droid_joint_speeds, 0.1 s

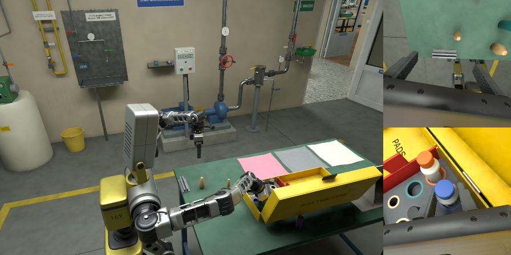R joints 95 2 -118 48 -118 61 87, 709 -104 71, 68 -30 -67, -40 -92 0, 41. L joints 115 51 -84 104 -67 109 46, 391 221 252, 0 0 -100, -21 -98 0, 110. Torso joints 367. Base. Camera 27 -861 1037, 26 83 -49, 95 -30 -2

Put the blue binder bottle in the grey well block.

[0.00, 0.00, 0.00, 0.02, -0.01, 0.00, 0.03, 0.54, 0.00, 0.00, 0.00, 0.00, 0.00, 0.00, 0.00, 0.00, 0.000, 0.000, 0.000, 0.00]
